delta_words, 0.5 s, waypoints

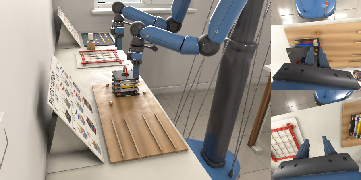R -88 442 1393, -1 100 0, 26 0 -97, 45. L 19 487 1094, 0 100 0, 0 0 -100, 16. Base. Camera 611, 1 47 88, 100 -3 0

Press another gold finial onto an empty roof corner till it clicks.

R right 0 L up 4 tipaway 0 open 11 B500500500
